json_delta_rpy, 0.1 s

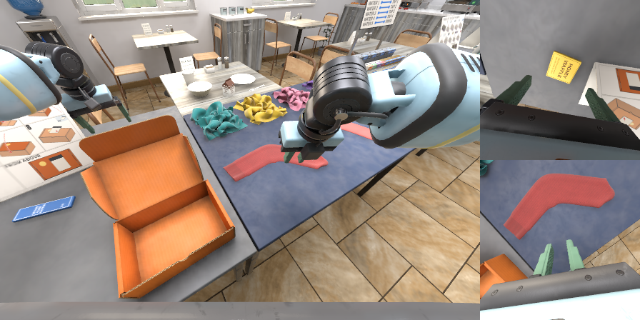R 495 -140 149, 28 1 -96, 4 -100 0, 26. L 680 453 124, 18 7 -98, -53 85 -3, 105. Base. Head 0 48. Camera 210 0 456, 67 0 -74, 0 -100 0

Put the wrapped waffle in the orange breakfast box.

{"left": {"position": {"x": 1.3, "y": 1.8, "z": -6.6}, "rotation": {"roll": 0.7, "pitch": -0.1, "yaw": -1.4}}}
